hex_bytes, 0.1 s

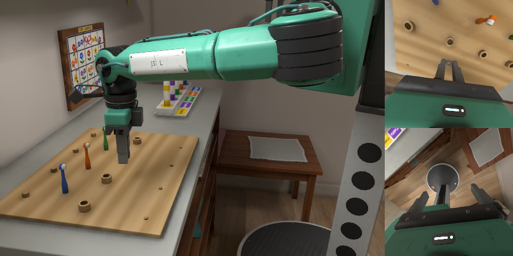R 311 89 1350, 0 100 0, 53 0 85, 110. L -149 348 686, 0 100 0, 0 0 100, 18. Base. Camera 426, 1 38 93, 100 -2 0

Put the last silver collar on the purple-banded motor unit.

80080080080080080000078F93879E800800800FFF800800800
